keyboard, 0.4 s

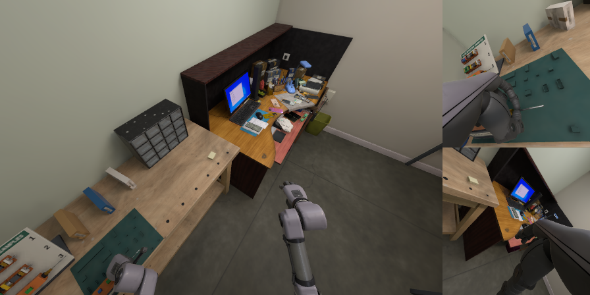R 309 696 240, 21 97 10, -7 -9 99, 96, tips 15 -12 123, 26 105 124, 5 106 125, -16 106 122, -40 102 103. L -426 863 6, -6 100 3, 97 6 -25, 0, tips 17 -36 108, 21 -51 110, 5 -44 65, -12 -42 58, -28 -39 52. Base. Camera 1804, 0 79 62, 100 0 0

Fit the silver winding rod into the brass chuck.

L> a15 r38 w9 z16 thumb -1 13 1 index 1 -15 0 middle 0 1 8 ring 0 1 6 little 0 2 6
